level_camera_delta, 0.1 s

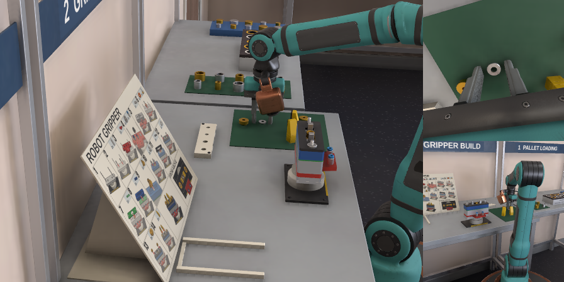R 169 786 1785, 0 100 0, 100 0 -8, 36. Camera 798, 1 43 90, 100 -3 0

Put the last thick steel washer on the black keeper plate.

R500501500500500500464
